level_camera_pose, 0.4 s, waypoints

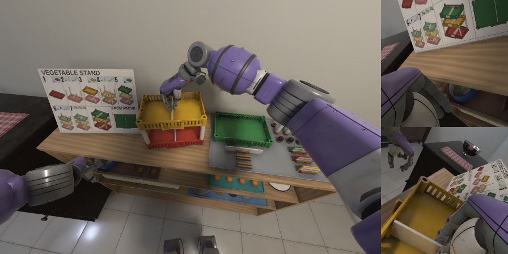R -77 353 409, -4 100 -2, -100 -4 1, 0, tips 14 39 124, 24 52 125, 6 54 125, -10 43 55. L -364 486 173, 0 100 0, 70 0 -72, 26, tips 15 -26 124, 24 -67 125, 6 -67 126, -10 -40 66. Base. Head -4 50. Camera 528, 0 76 64, 100 0 0
R481588352496600498400496501000t500500500i500500500m500500500r500500500 L409622293500600500570500428026t500500500i500500500m500500500r500500500 B500500500 E500500

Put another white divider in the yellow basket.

R481588352496600498400496501003t500497500i498503500m502503500 L409622293500600500569500428026i500501500
